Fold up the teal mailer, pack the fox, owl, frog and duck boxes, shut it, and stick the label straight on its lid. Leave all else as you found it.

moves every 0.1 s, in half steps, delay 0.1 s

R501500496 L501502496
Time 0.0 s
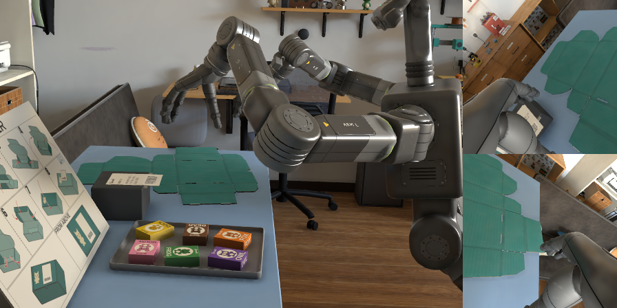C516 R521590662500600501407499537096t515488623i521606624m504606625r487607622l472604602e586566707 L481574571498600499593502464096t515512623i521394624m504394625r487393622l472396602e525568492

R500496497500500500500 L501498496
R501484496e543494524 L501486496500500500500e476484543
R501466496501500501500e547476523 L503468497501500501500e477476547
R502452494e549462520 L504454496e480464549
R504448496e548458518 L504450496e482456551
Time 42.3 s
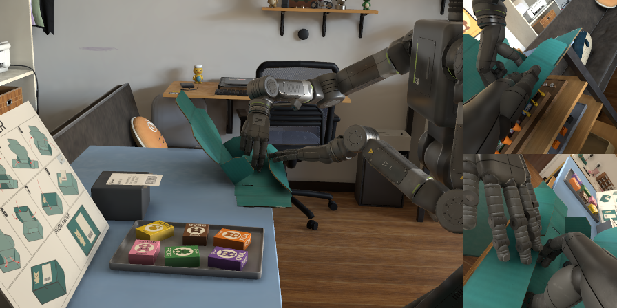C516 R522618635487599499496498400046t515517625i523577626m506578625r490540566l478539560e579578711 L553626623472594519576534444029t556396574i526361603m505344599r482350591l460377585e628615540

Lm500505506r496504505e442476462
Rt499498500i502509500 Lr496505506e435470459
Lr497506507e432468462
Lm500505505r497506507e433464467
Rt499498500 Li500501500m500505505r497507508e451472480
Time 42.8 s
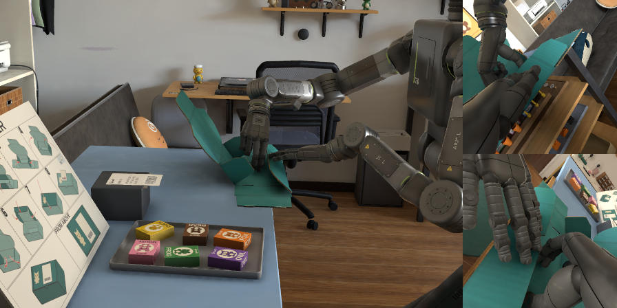C516 R521618635487599499496498400046t515516624i524578625m506578625r490540566l478539560e579578711 L553625624472594519575534444029t556396574i526359601m504345601r482352594l460377585e616608530

Li500497496m500505506r497508508
L495516493r497508508
Lr497508508
Rt498498500 Lm500504504
Li500501500m500505504
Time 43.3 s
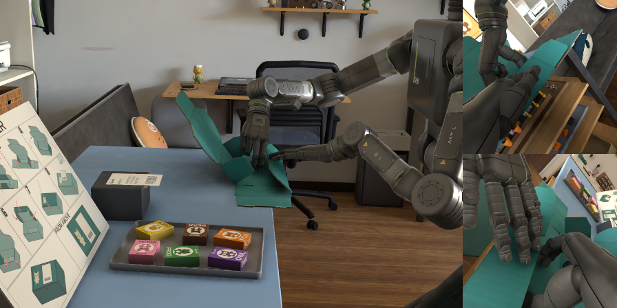C516 R521618635487599499496498400046t515516624i524578625m506578625r490540566l478539560e579578711 L553625624472594520575535444028t556396574i526359601m504347602r482354595l460377585e610604526

L501506493i501497496m500503503r498508508
L515480492496502489500m500504504
L529454491492502485500r498508509
L541440493489500479500m500499499r499507507
Rt498498501 L536440492484500475500m500497496r499504504
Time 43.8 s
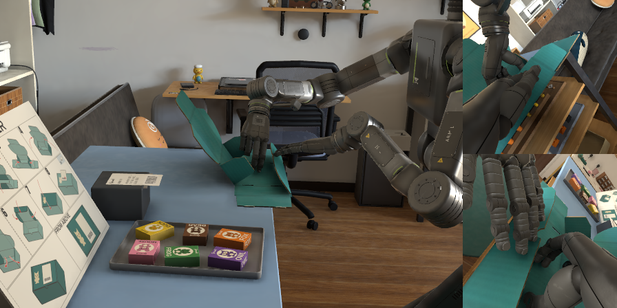C516 R521618635487599498496498400047t515516624i524577625m506578625r490540566l478539560e579578711 L557619623477596517576529442026t556396574i527359600m504351606r481361603l460377585e608603526

L513438485483508477500i500501500m500496496r499500500
L483438471483514480500i500497496
L453446453489514485500r500494494
L436460443494506489500r502493493e452450473
Rt498497500 L431468442495496490500r502494494e465458477
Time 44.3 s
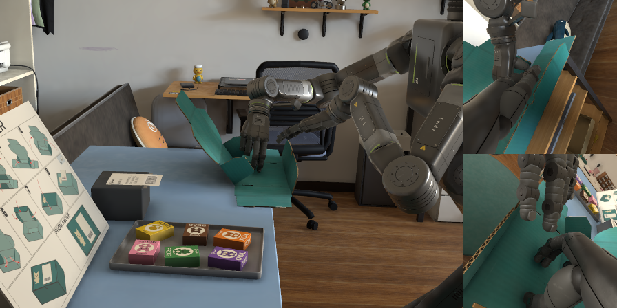C516 R521618635487599499496498400047t515516624i524578625m506578625r490540566l478539560e579578711 L556604616493600506574510434028t556396574i526359601m504346602r481360602l460377585e594597528

L439474454495486490500i500501500e466470499
L455478476494476489500i500498497
L467482492492468488500
L472482499492466488500
L473484500492466488500i501496495
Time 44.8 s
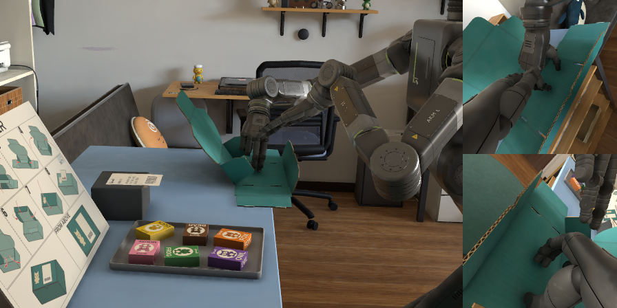C516 R521618635487599499496498400047t515516624i524578625m506578625r490540566l478539560e579578711 L545597608502600500585499448028t556396574i526360601m504346602r482356598l460377585e585589528

L474484499492464488500
L477486499494468489500e459478541
L486492498i500501500e472480523
Li500497496e486488509
L497502497500500500500
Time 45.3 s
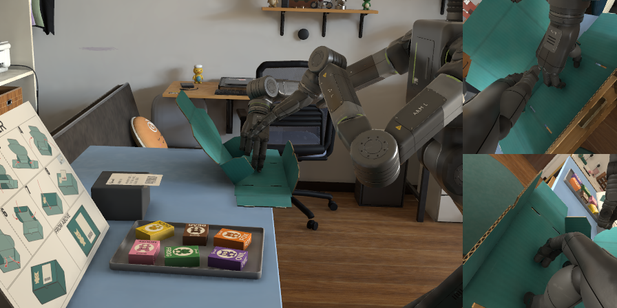C516 R521618635487599499496498400047t515516624i524578625m506578625r490540566l478539560e579578711 L541594608510599497595489469027t556396574i526361602m504346602r482356598l460377585e577586536

Rt497497501
Li500497496
Lt509505502m500501501
Ri501507501 Lt528530513i498500499m500502501r501501501
Rt498497500 Lt526564530i496506504m500513506r502504503l502500500
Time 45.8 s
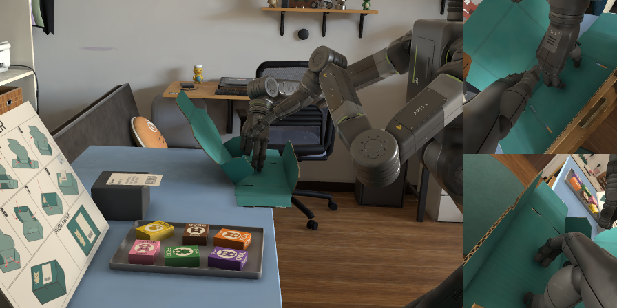C516 R522618635487599499496499400047t515516625i524579625m506578625r490540566l478539560e579578711 L541594608510599497595490469031t561399576i526360601m504347602r482356598l460377585e577585536

Lt497592538i496507504m500519506r504510505l506499499
Lt452601525m500518503r504510504l508498498
Lt437577505i499502499r503505501
Lt454545491i499503500r501504501
Ri501507500 Lt477520490
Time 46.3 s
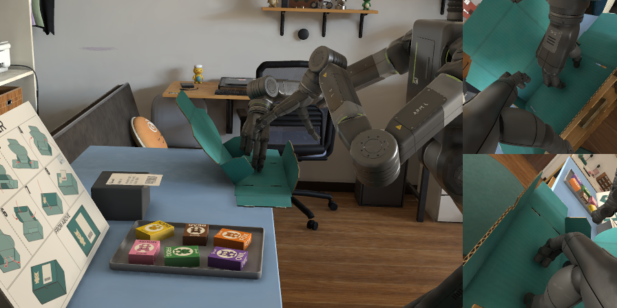C516 R522618635487599498496498400048t515515625i524578626m506578625r490540566l478539560e579578711 L541594608510599497595490469096t530524615i522368606m505369608r487367603l468375583e577585536

Lt491508493l501500500
L496504499t495499500i500503502m499503502r500503502l501501502
Ri501506501 L492518501500500494500t498491507i500508507m499508507r500508507l503506507
L489536504499502492500t499488509i500511510m500512510r500511510l503509510
Rt499498500 L490550502498502493500t500490507i500511509m500512509r500511509l502510510
